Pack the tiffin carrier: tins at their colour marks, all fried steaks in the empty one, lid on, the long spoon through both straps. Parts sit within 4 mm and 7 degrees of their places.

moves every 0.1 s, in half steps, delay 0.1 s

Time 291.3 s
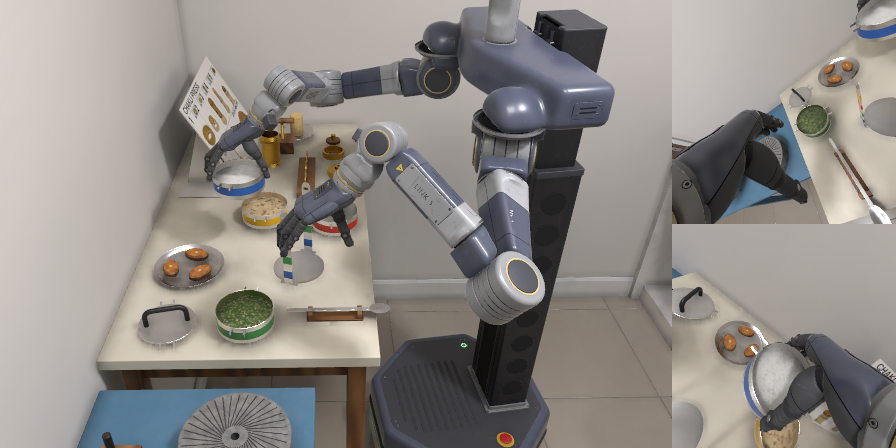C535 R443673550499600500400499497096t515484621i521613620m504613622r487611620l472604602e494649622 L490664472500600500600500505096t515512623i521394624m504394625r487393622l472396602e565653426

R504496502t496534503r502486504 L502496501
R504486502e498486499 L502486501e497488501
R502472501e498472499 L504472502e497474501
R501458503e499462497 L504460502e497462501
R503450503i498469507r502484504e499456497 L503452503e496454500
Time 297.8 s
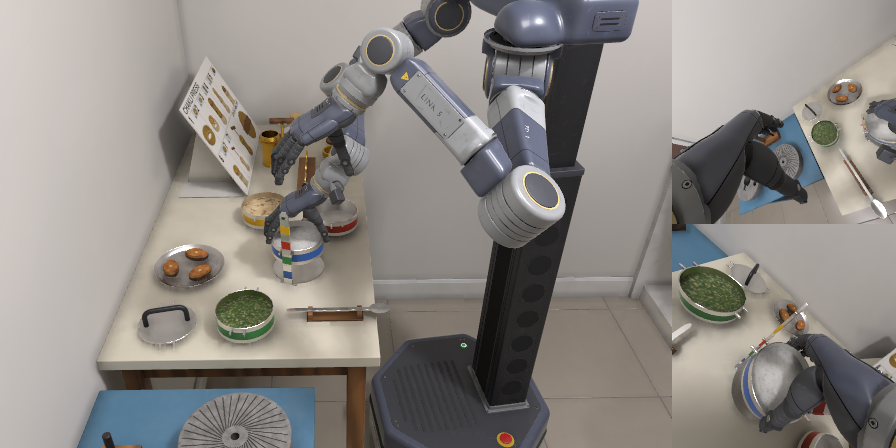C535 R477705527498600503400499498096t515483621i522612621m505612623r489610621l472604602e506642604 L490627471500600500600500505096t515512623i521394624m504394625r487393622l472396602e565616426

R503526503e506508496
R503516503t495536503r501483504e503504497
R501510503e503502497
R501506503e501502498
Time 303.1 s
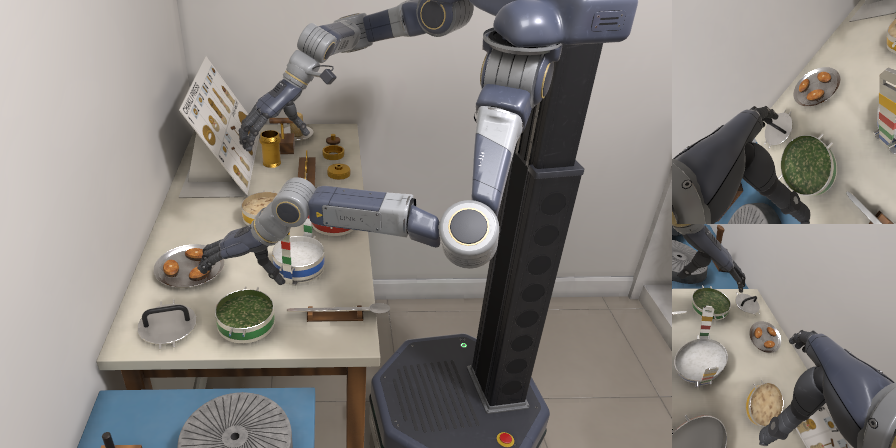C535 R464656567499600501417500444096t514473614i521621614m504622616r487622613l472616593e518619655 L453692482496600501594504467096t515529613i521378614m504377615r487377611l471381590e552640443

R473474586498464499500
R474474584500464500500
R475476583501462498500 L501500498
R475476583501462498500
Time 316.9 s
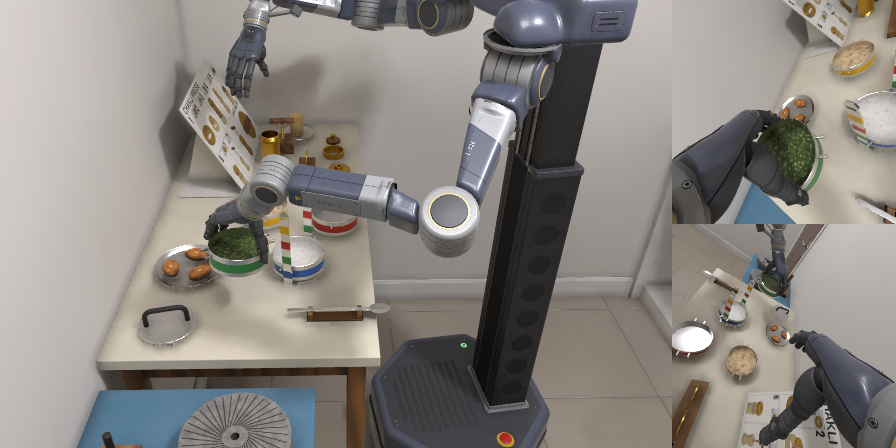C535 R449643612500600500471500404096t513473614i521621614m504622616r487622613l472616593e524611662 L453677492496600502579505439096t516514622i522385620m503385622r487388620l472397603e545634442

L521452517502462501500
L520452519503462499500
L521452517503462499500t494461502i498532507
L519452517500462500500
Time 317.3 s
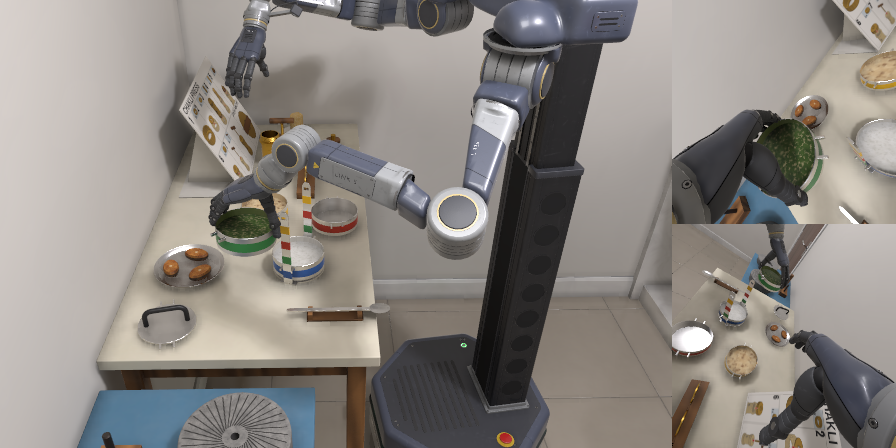C535 R449643612500600500471500404096t513473614i521621614m504622616r487622613l472616593e524611662 L457667496495600502593505464096t515515622i522385620m504385622r488388620l472397603e546633441

L519452517500462500500e479490504
L520452519500462500500e474486506
L520454519500464500500t496462502m502523503r502514504e469488511
L518460514500470500500e471490512
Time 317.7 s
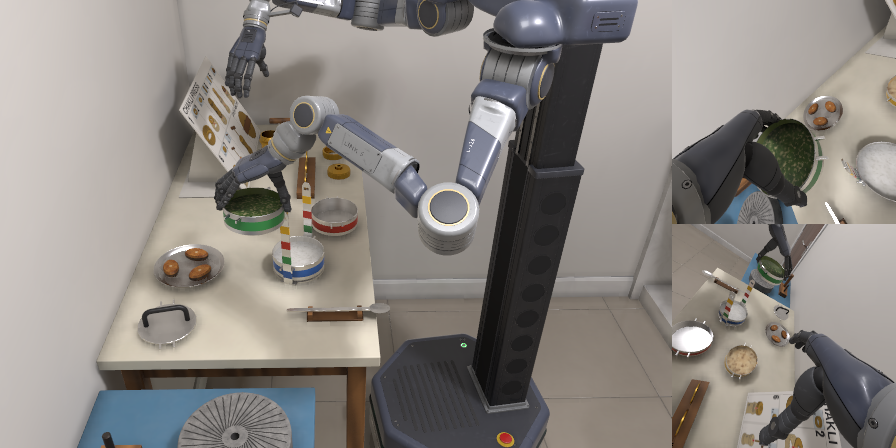C535 R449643612500600500471500404096t513473614i521621614m504622616r487622613l472616593e524611662 L461657500495600500600505492096t514515621i522386620m504385622r488388620l472397603e541631442

L513470510500476500500e474490511
L508482506500486500500t497462502r501515504e484494507
Le492496503
hold
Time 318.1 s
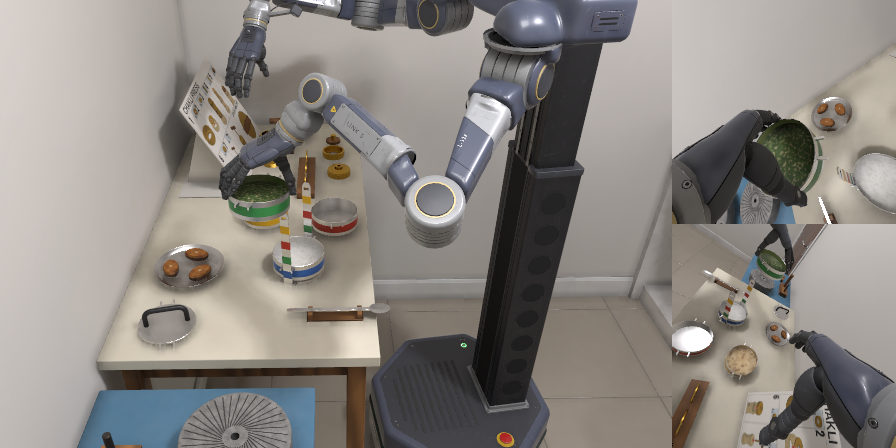C535 R449643612500600500471500404096t513473614i521621614m504622616r487622613l472616593e524611662 L462654502495600500600505504096t514515621i522386620m504385622r488388620l472397603e538630444

Lt497463502i497532507r501516504
hold
L509500510
L516502524503500499500
L526506543t497464502r502516504
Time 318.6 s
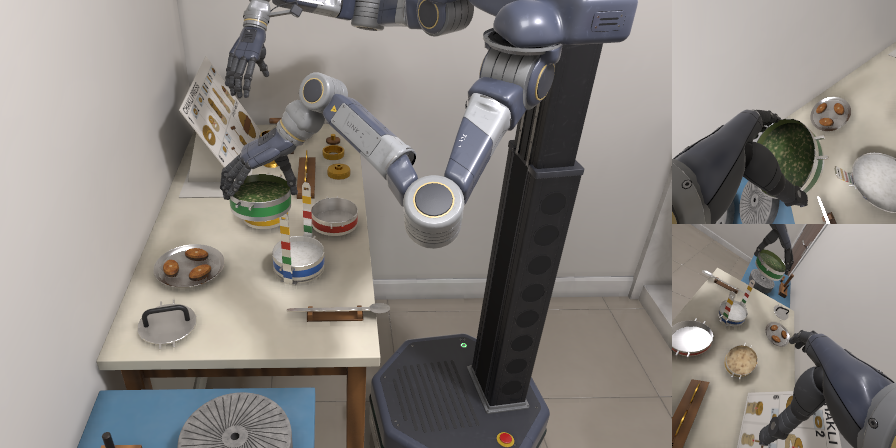C535 R449643612500600500471500404096t513473614i521621614m504622616r487622613l472616593e524611662 L464654504495600500600505504096t515515621i522386620m504385622r487389620l472397603e537631445

L533508557504500500500
L539510563e481512525
L540510566504500502500e478510528
L542510567504500500500e476512533
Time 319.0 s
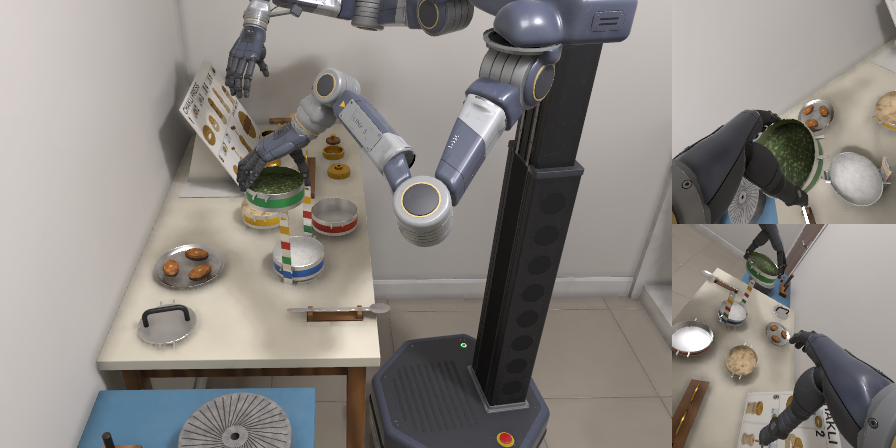C535 R449643612500600500471500404096t513473614i521621614m504622616r487622613l472616593e524611662 L471657518495600503600505504096t515515621i522386620m504386622r488389620l472397603e534634450

L539512563e477512536
L531516552503502499500e485512531
L522520535e493514521
L515526517e503514510
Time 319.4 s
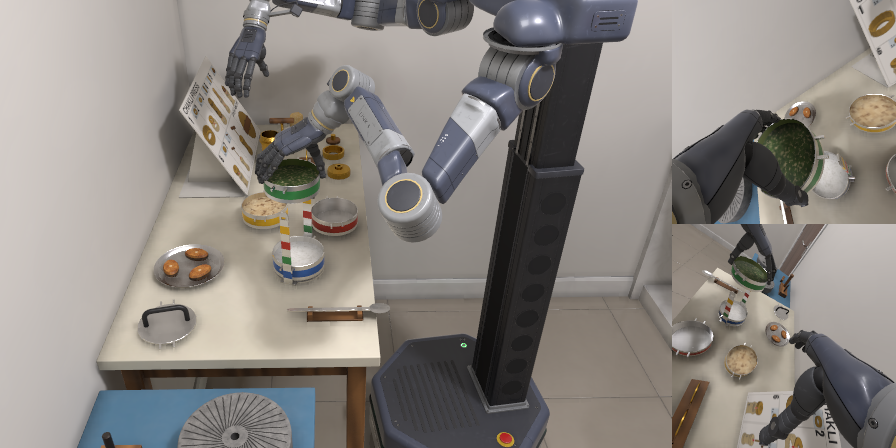C535 R449643612500600499471500404096t513473614i521621614m504622616r487622613l472616593e524611662 L477661529496600505600504503096t515515621i522386620m504386622r488389620l472397603e530637457

L507530505t497464502i497533507m502523503r502517504e512514503
L503536499e516514498
L503542497e519516497
L503548497e520518498
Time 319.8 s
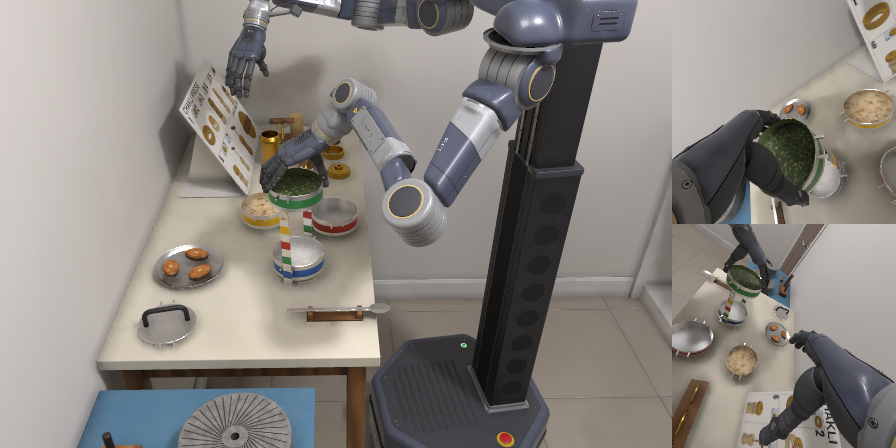C535 R449643612500600499471500404096t513473614i521621614m504622616r487622613l472616593e524611662 L478669530496600505600504503096t517515622i521386620m503386622r488389620l472397603e534640457

L503552499e522520498
L503556499e524520499
L503560499e523520501
L503568499e523520501
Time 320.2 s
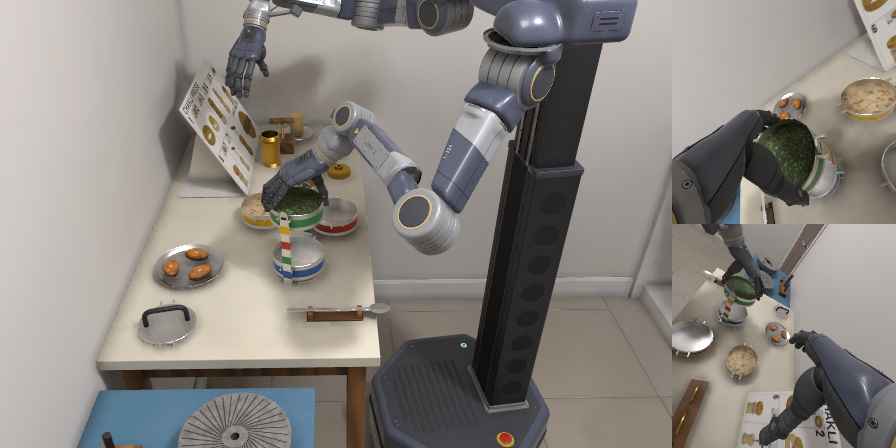C535 R449643612500600499471500404096t513473614i521621614m504622616r487622613l472616593e524611662 L478682530496600505600504503096t517515622i521386620m503386622r488389620l472397603e539645457

L503572497t494464502m503523503r502517504e524520504
L503568497e522518505
L503558499e517514505
L504540500e509510504
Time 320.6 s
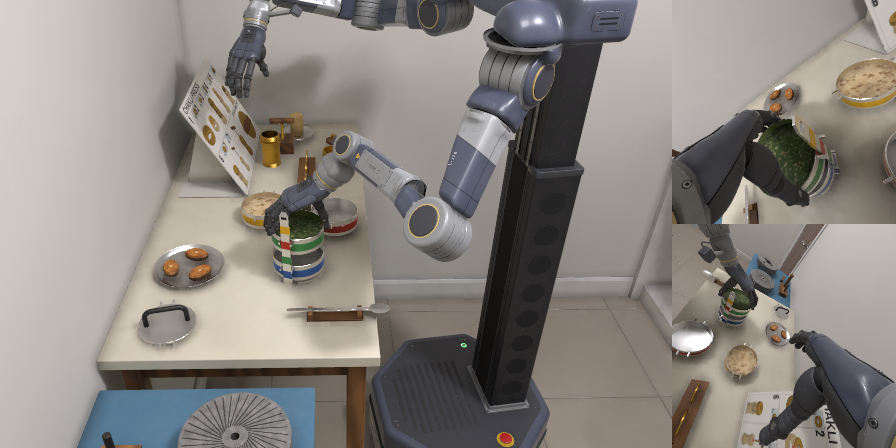C535 R449643612500600499471500404096t513473614i521621614m504622616r487622613l472616593e524611662 L478698530496600505600504503096t517515621i521386620m504386623r488389620l472397603e544649458

L503524499e506506502
L503516499e504504502
L503512499e502502501
hold
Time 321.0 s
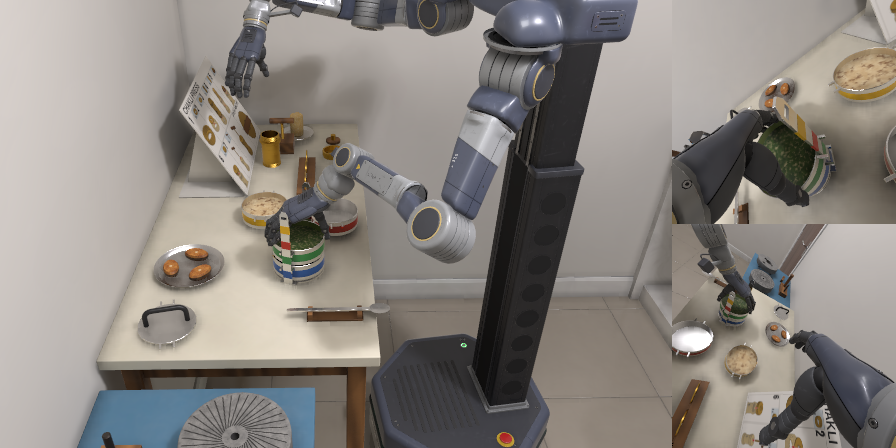C535 R449643612500600499471500404096t513473614i521621614m504622616r487622613l472616593e524611662 L478702530495600505600504503096t516515621i521386620m504386622r487389620l472397603e545650458

hold
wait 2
L501502498t496481503i499516505m502512502r502509503
Lt499500500i500500501m500500501r500500501l500499500
Lt500502499i500499499m500499499r500499499
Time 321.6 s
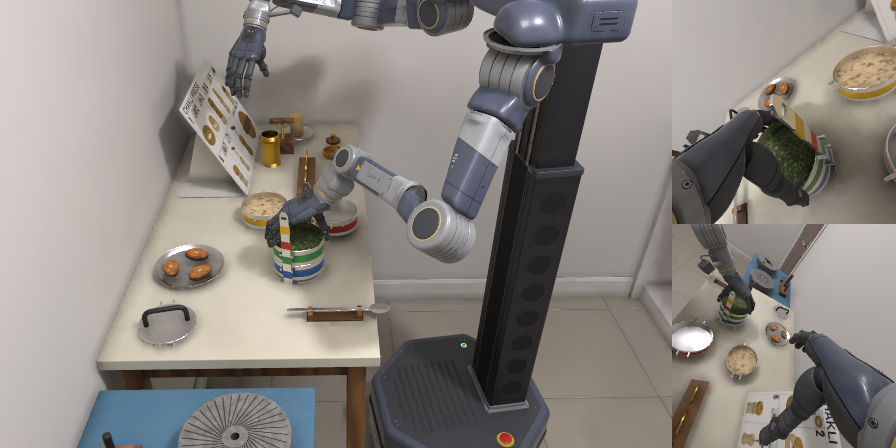C535 R449643612500600499471500404096t513473614i521621614m504622616r487622613l472616593e524611662 L478703530496600505600504503096t517515621i522385620m504385622r488388620l472397603e545650459

Lt500503498i499499499m500498498r500499498l500498499
Lt500503498i499498498m500497497r500497497l500497498
Lt499505497i499494495m500494495r500493495l501492495
Lt498509494i500494495m500495495r500491494l500489491
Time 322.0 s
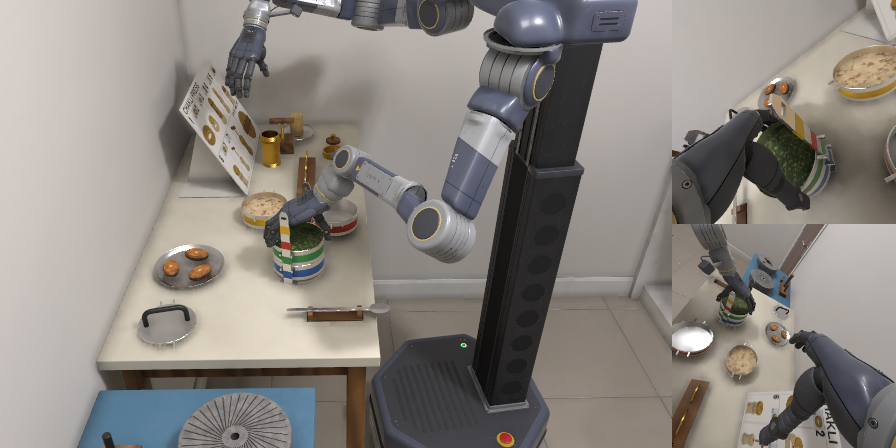C535 R449643612500600499471500404096t513473614i521621614m504622616r487622613l472616593e524611662 L478703530496600505600504503096t517520619i521382618m503382620r487385617l472395602e545650459

Lt500507496i500497498
Lt497503497i500501500m501500499r500497498
Lt500500499r500500499
L503496497t500502499i500499499m500499499r500499499l499496497
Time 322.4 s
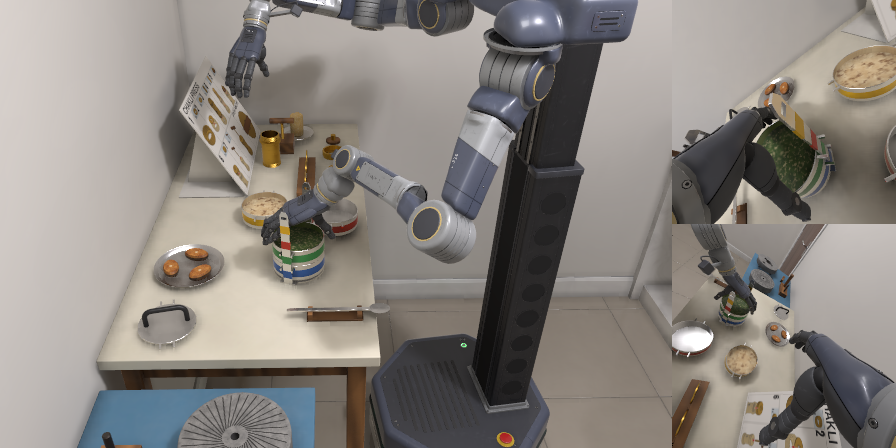C535 R449643612500600499471500404096t513473614i521621614m504622616r487622613l472616593e524611662 L478703530496600505600504503096t514527614i521379615m504378616r487378612l473387596e545650459

L503486497t501502499i500498499m500499499
L503472499r500499499l499496496
L503446499l499496496
L503420499e477478493
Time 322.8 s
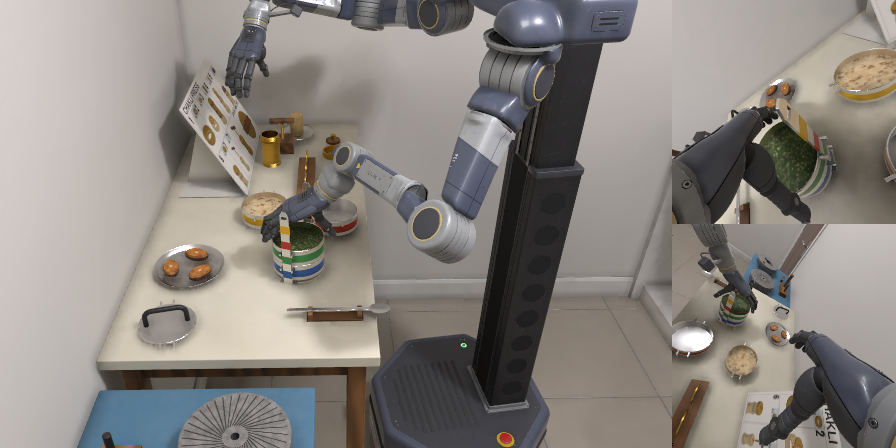C535 R449643612500600499471500404096t513473614i521621614m504622616r487622613l472616593e524611662 L478699530496600505600504503096t515529613i521378614m504377615r487377611l472384594e544649458

L503404499e467470491
L505400504500502500500e463470496
L514414519500510500500e462474504
L523438538500520500500e464478509
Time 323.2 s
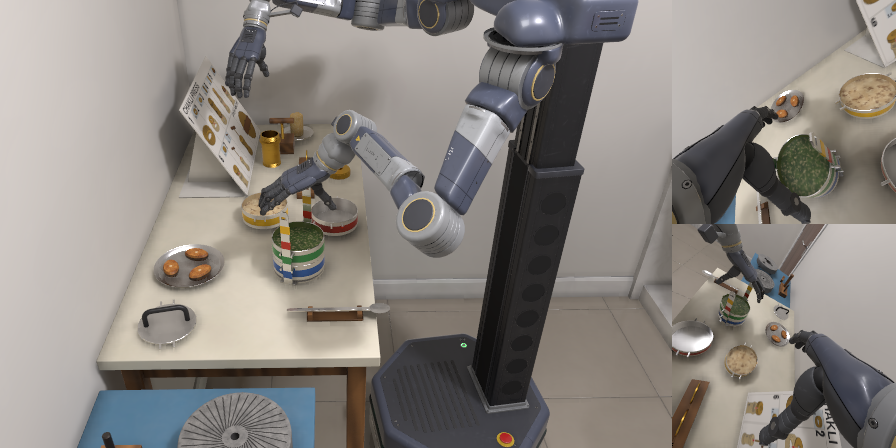C535 R449643612500600499471500404096t513473614i521621614m504622616r487622613l472616593e524611662 L479678531495600505600505502096t515529613i521377614m504377615r487377611l472383592e536643457

L530476553497530501500e472486515
L535510562497534501500e482496517
L537528567499536502500e486502518
L537534567499536502500
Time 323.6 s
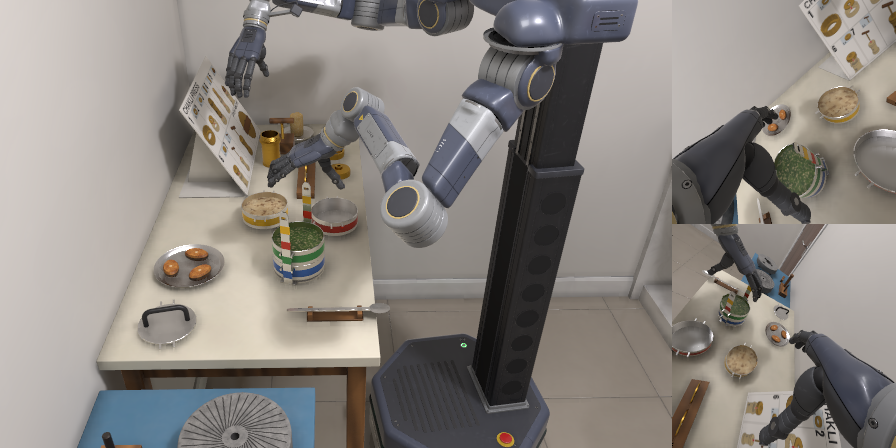C535 R449643612500600499471500404096t513473614i521621614m504622616r487622613l472616593e524611662 L485675543496600505598505479096t515529613i521377614m504377615r487377611l472383592e531641461

L536534565497536501500
L538534565497536501500
L538536565500536500500
L538534565500536500500e482496529
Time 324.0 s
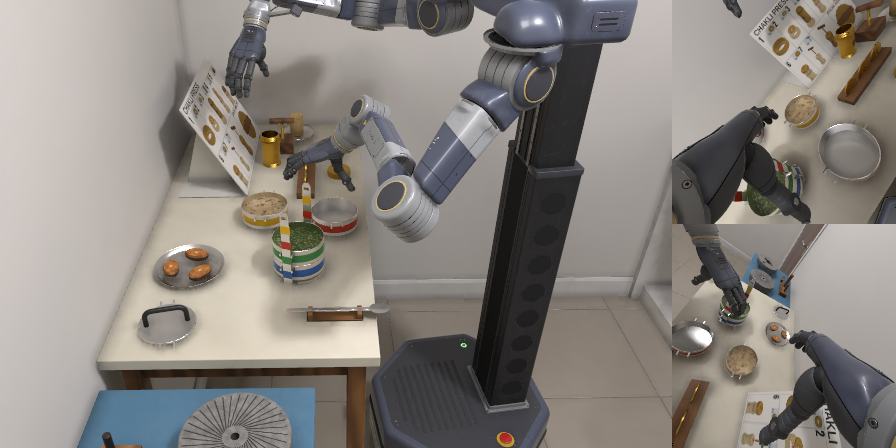C535 R449643612500600499471500404096t513473614i521621614m504622616r487622613l472616593e524611662 L493683559497600504588505453096t515529613i521377614m504377615r487377611l472383592e528642467

L536532565499536502500e477492534
L534530559499532502500e479496535
L526524543499524502500e485498526
L517514527500516500500
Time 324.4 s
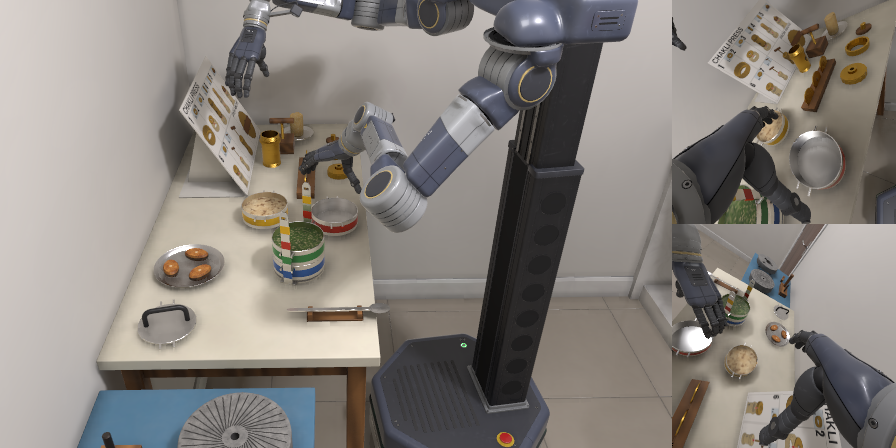C535 R449643612500600499471500404096t513473614i521621614m504622616r487622613l472616593e524611662 L500690572497600503573504432096t515529613i521377614m504377615r487377611l472383592e524641474

L508506512
L504500502502502501500
hold
hold
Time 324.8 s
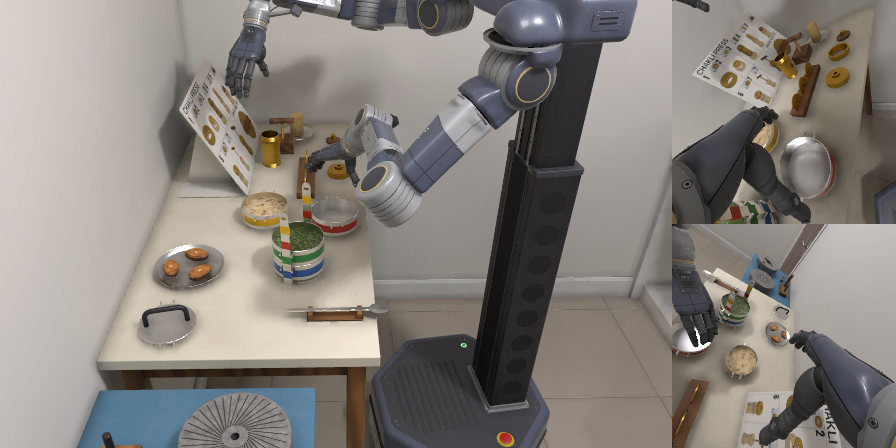C535 R449643612500600499471500404096t513473614i521621614m504622616r487622613l472616593e524611662 L501691575497600503570505428096t515529613i521377614m504377615r487377611l472383592e523641475

L501508498
L499520497
L497536497500498500500
L495548496
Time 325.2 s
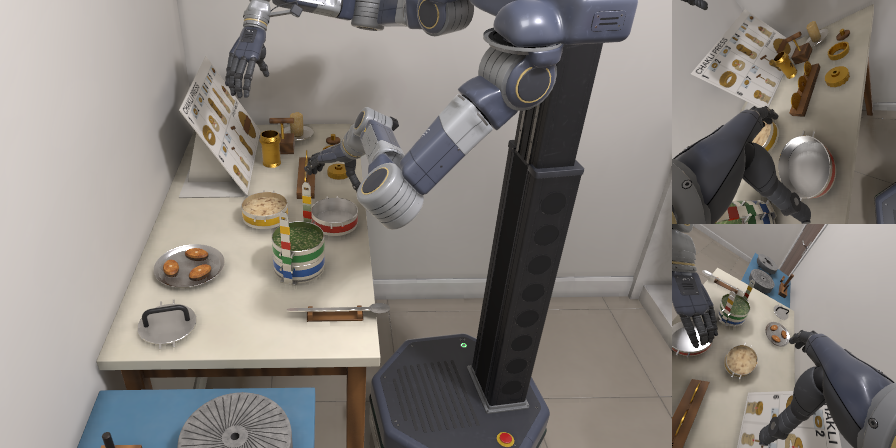C535 R449643612500600499471500404096t513473614i521621614m504622616r487622613l472616593e524611662 L501695575497600504570505429096t515529613i521377614m504377615r487377611l472383592e525643475

L497554497500498500500
L499554497e510512506
L501552498
L501548498
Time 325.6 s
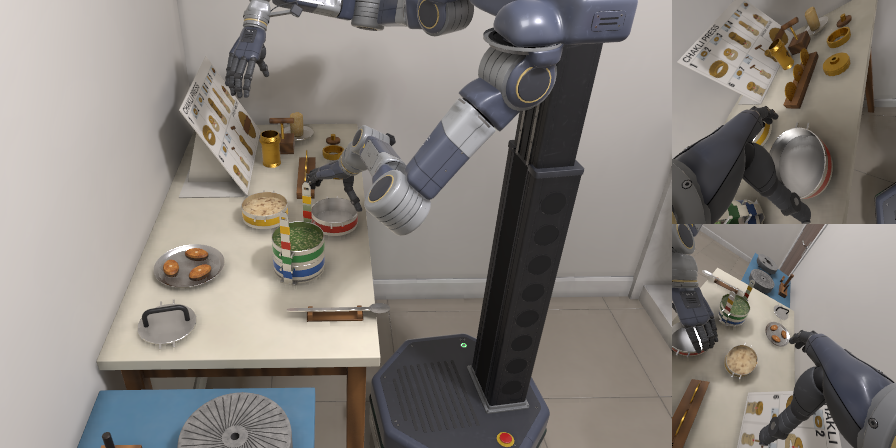C535 R449643612500600499471500404096t513473614i521621614m504622616r487622613l472616593e524611662 L499707574497600503571504430096t515529613i521377614m504377615r487377611l472383592e528646476

L503538497
L503524497
L501510498
hold
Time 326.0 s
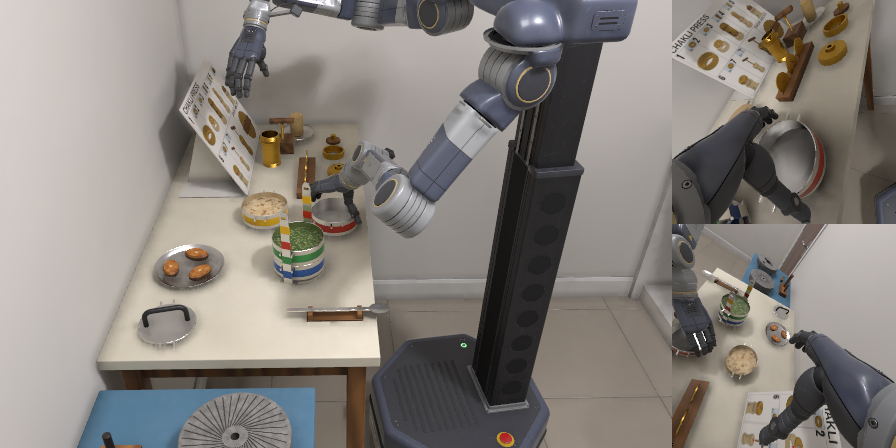C535 R449643612500600499471500404096t513473614i521621614m504622616r487622613l472616593e524611662 L500714574497600503571504430096t515529613i521377614m504377615r487377611l472383592e530649477

hold
L503498499
Lt500496502i500506504m500504503r500504503l500505504
Lt500495504m500505504r500505504l500506505
Li500506504m500505504r500505504l500505504
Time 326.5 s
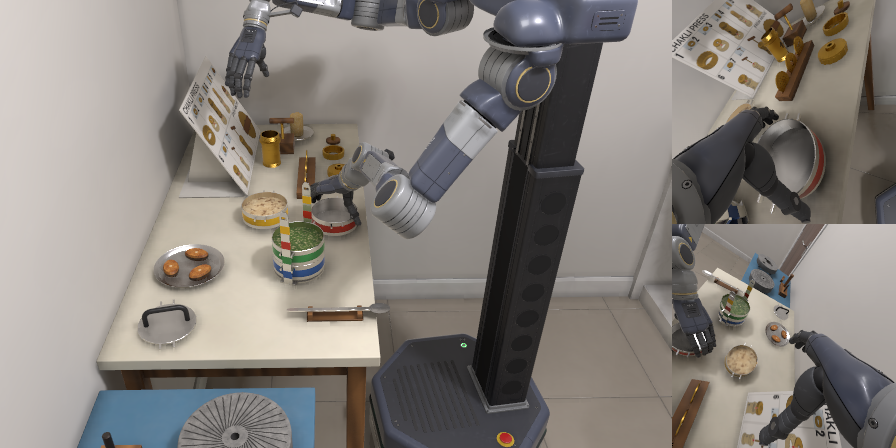C535 R449643612500600499471500404096t513473614i521621614m504622616r487622613l472616593e524611662 L500714574497600503571504430096t515526615i521382617m504381617r487380613l472389597e530649477

L501500498i500506504m500505504r500505503l500507505
Lt500499500i500505503m500506503r500505503l500508505
Lt500497501i500502501m500506503r500505503
Lt500501499m500506503r500504503
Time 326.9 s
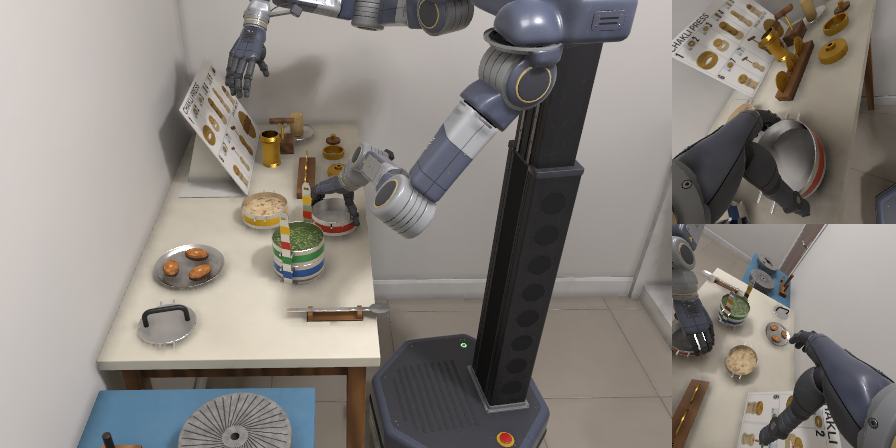C535 R449643612500600499471500404096t513473614i521621614m504622616r487622613l472616593e524611662 L499714574497600503571505430096t515523617i521387620m504387622r487386618l472398604e530649477

Lt500494502i500504502m500502500r500506504l499496498
Lt500476507i500513505m500506501
Lt501459508i500522506m500511501
Lt501456506i499526506m500515502r500508502
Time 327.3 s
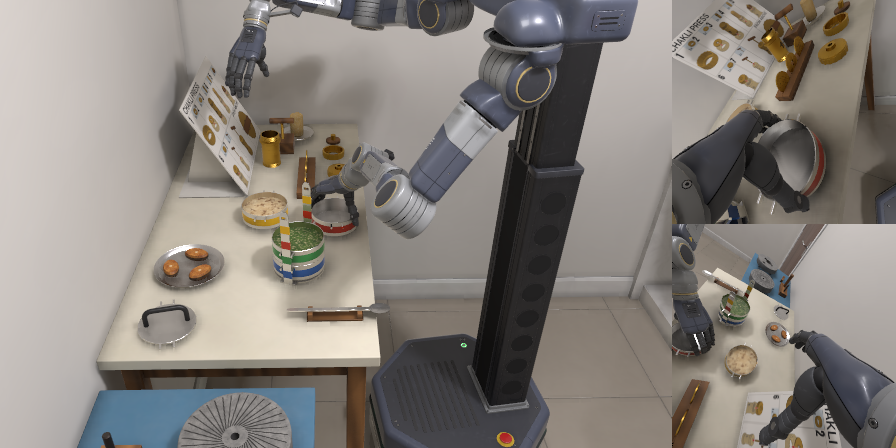C535 R450643612500600499471500404096t513473614i521621614m504622616r487622613l472616593e524611662 L499714574497600503571505430096t516518620i521387621m504387622r487390621l471395602e530649477

L503500499i499529507m500518503r500511503l500501500
Lt499456503i499530506m500519503l501502501
Lt498456503i499530507r501509502
L503500499499500502500r502510502l500501501
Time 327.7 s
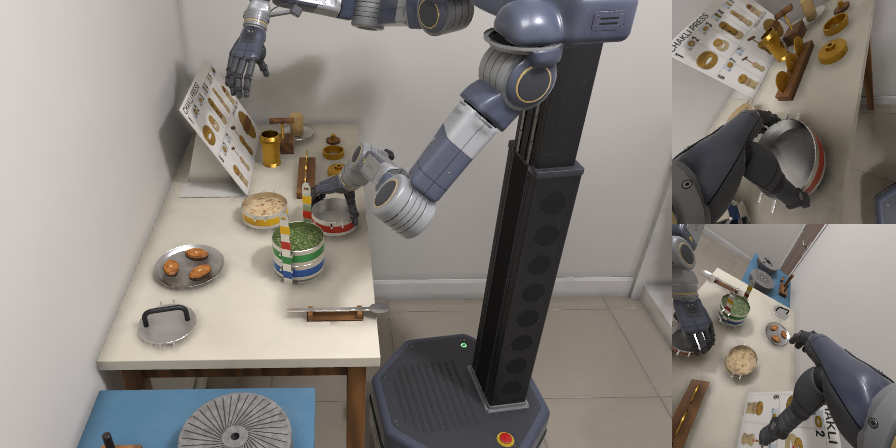C535 R449643612500600499471500404096t513473614i521621614m504622616r487622613l472616593e524611662 L500714574497600503571504429096t517516621i521387620m504387622r487391621l472396602e530648477

hold
Lt496458503i500533507m501521503
hold
L501492498
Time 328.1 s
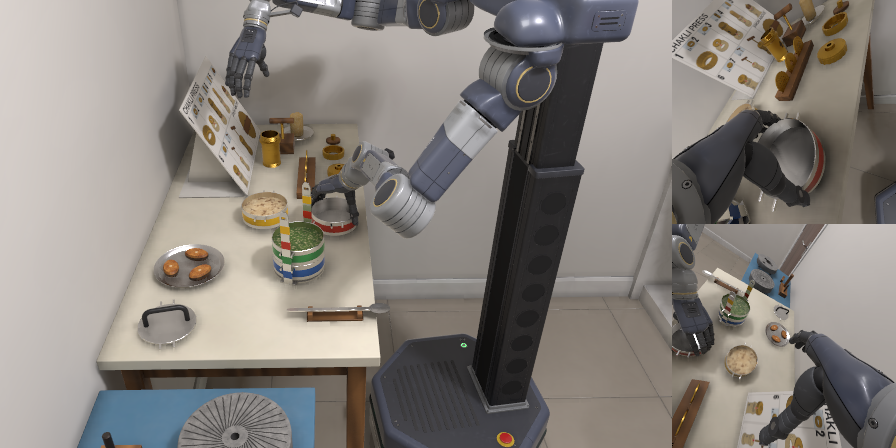C535 R450643612500600499471500404096t513473614i521621614m504622616r487622613l472616593e524611662 L500714574497600503571504429096t517516621i521386620m504386622r487390620l472397603e530648477

L501476498t495458502
L501448498e481482492
L503424499e473472491
L503406499t494459502e471466492
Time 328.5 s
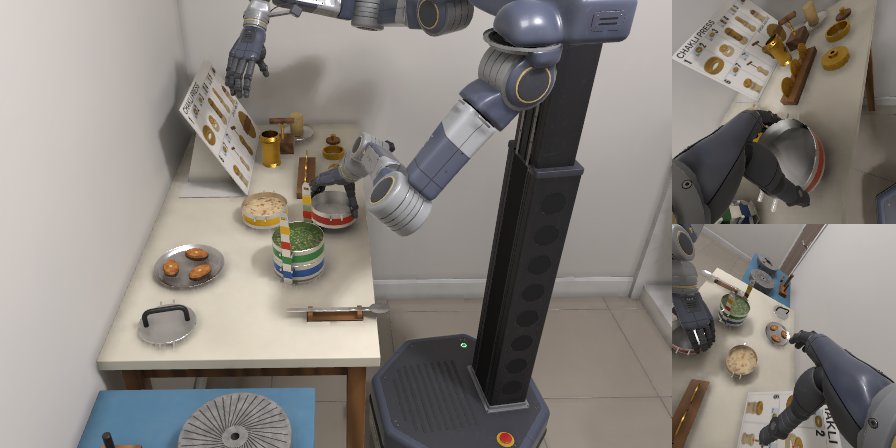C535 R449643612500600499471500404096t513473614i521621614m504622616r487622613l472616593e524611662 L499704574497600503571504430096t517516621i521386620m504386622r487390620l472397603e527645476

L502398496e468462493
L495396491500504500500e467456491
L487398484500506500500t494460502i499534507r502512503e468450483
L476404473500510500500e473444472
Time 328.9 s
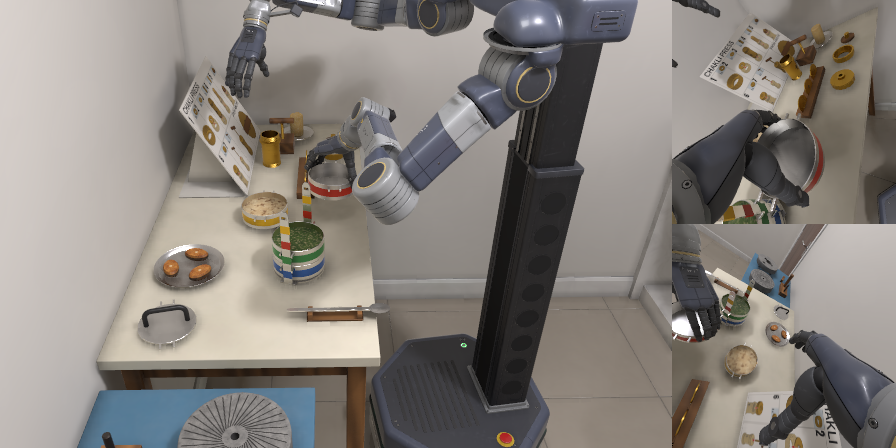C535 R449643612500600499471500404096t513473614i521621614m504622616r487622613l472616593e524611662 L498681573496600503569505428096t516516621i522386620m504385622r487389620l472397603e520636473

L468410463500514500500e477440460
L458416455500518500500
L453422451500520500500t494461502r502513503
L447430446500520500500
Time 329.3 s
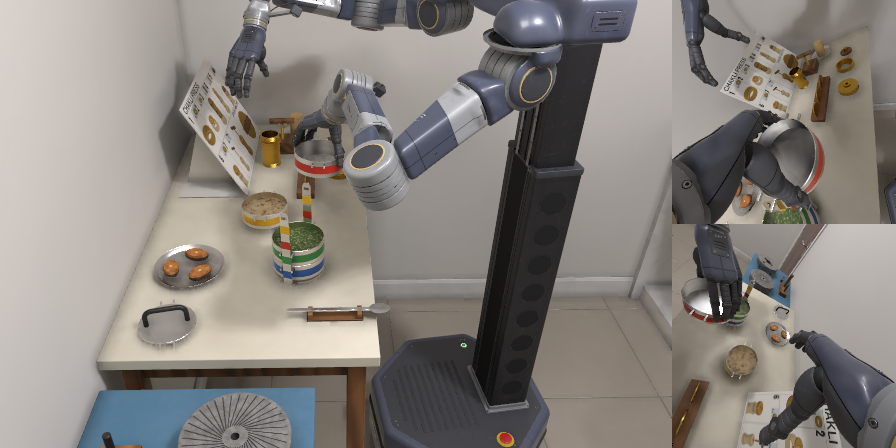C535 R449643612500600499471500404096t513473614i521621614m504622616r487622613l472616593e524611662 L489663563497600503559504420096t516516621i522386620m504385622r487389620l472397603e517623463

L443442440500522500500
L437462433501522498500t495462502
L434482430501522498500
L437500433502520501500e515498478
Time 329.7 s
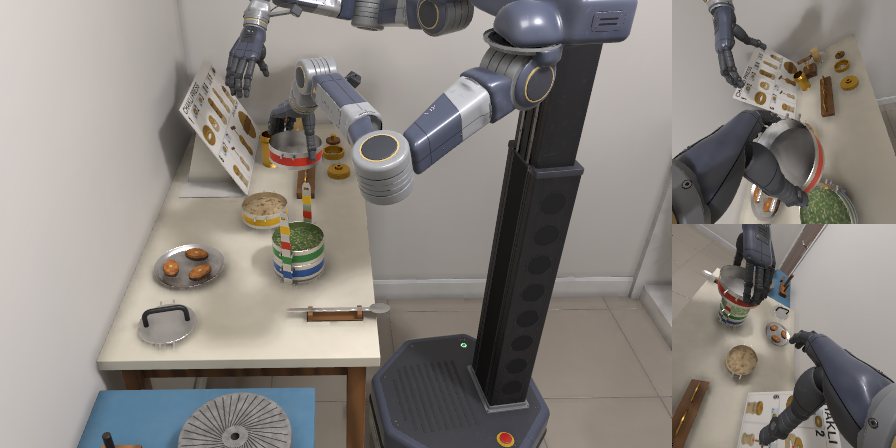C535 R449643612500600499471500404096t513473614i521621614m504622616r487622613l472616593e524611662 L475654549498600504545504411096t515516621i522386620m504385622r488389620l472397603e520617455

L444508440501518503500
L461508458499512502500t495463503i498535507r502514503
L478504476500506500500
L492500488500504500500
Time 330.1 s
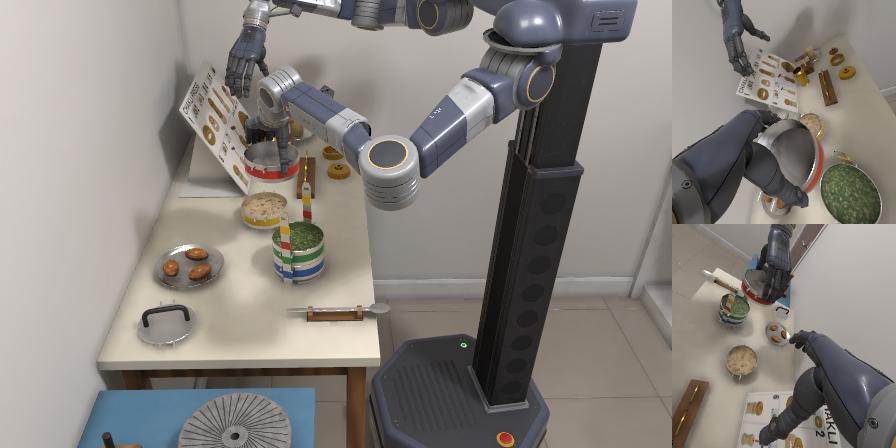C535 R449643612500600499471500404096t513473614i521621614m504622616r487622613l472616593e524611662 L465656540498600505537505407096t515516621i521386620m504386622r488390620l472397603e521618453

Lt495464503
hold
hold
L513500490
L525504482498498499500
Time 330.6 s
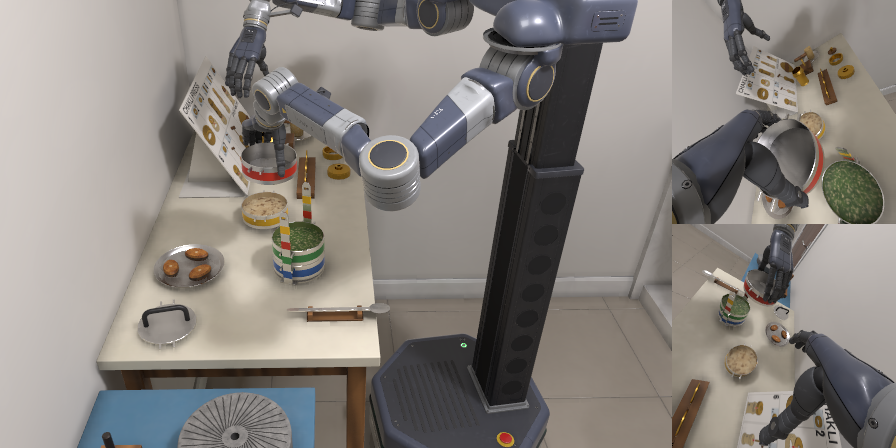C535 R449643612500600499471500404096t513473614i521621614m504622616r487622613l472616593e524611662 L465656539498600505536505407096t515516621i521386620m504386622r488390620l472397603e522618452

L542506467499496497500
L554508457500496496500e543510457
L555512456501496498500e547512459
L547518463501496498500
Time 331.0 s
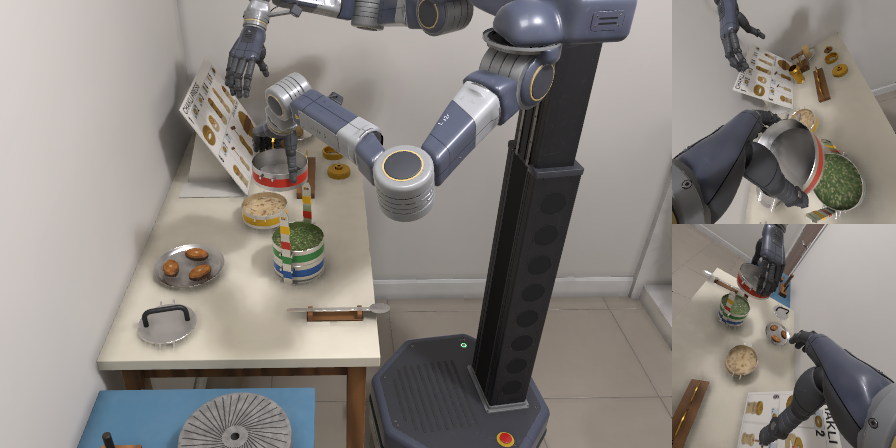C535 R449643612500600499471500404096t513473614i521621614m504622616r487622613l472616593e524611662 L474658532500600504538504408096t515516621i521386620m504386622r488390620l472397603e531620444

L528524479t496464503i498536507r502515504
L510530491499498497500
L503536497
L503540499
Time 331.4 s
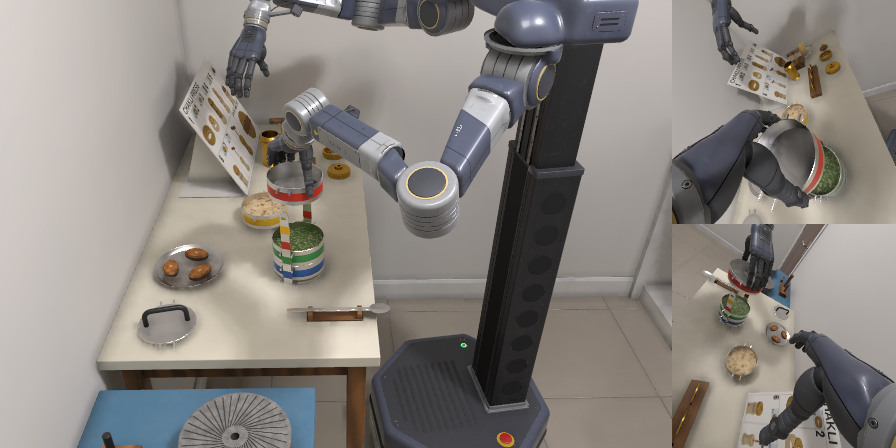C535 R450643612500600499471500404096t513473614i521621614m504622616r487622613l472616593e524611662 L479664528501600504540503409096t516516621i521386620m504386622r487390620l472397603e536625442

L503546499m500522503r502516504
L503552499e508520507
L503556499e508520507
L503560499e510524508
